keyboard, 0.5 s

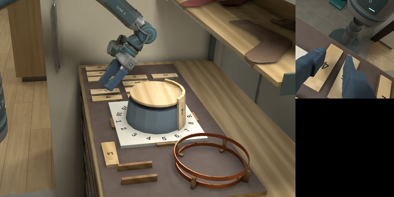R -143 624 1326, -62 76 -22, -46 -12 88, 39. Base. Camera 701, 2 46 89, 100 -5 0

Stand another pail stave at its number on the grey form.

> d13 f12 w48 e12 j1
